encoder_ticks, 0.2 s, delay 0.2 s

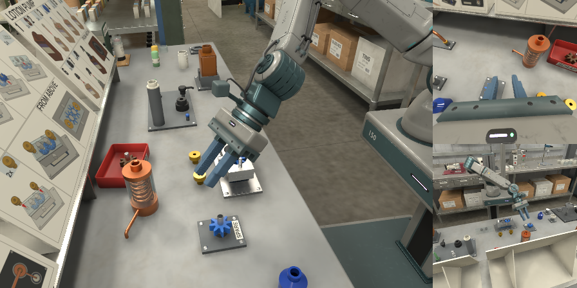R joints 38 54 72 113 -109 36 -107, 658 155 920, 65 27 -71, 38 -93 0, 30. Torso joints 460. Base. Camera 681 594 1296, -8 -81 -57, -99 13 -4
2484,2665,2864,3331,804,2453,830,30,460,0,0,2048

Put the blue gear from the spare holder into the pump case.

2420,2716,2846,3351,696,2493,917,30,460,0,0,2048
